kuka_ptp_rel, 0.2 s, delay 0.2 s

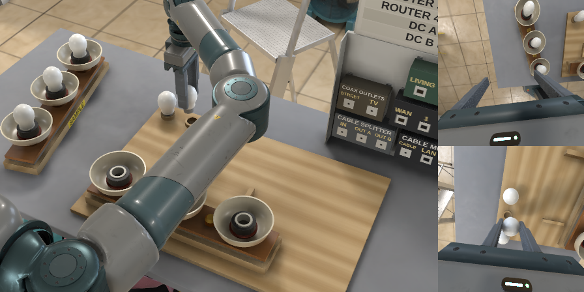R joints 94 14 -88 65 -88 94 -41, 736 -73 975, 0 0 -100, -100 -2 0, 45. L joints -28 135 37 90 129 -90 25, 564 411 1205, 0 0 -100, 0 -100 0, 128. Torso joints 664. Base. Camera -264 -633 1917, 65 31 -70, 43 -90 -1

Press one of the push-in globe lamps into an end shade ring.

R: PTP_REL {A1 1.33, A2 2.95, A3 1.10, A4 11.69, A5 2.63, A6 0.59, A7 9.08}
R: GRIP(33.6)
L: PTP_REL {A1 -0.05, A2 -0.02, A3 -0.01, A4 -0.02, A5 -0.02, A6 0.03, A7 -0.03}
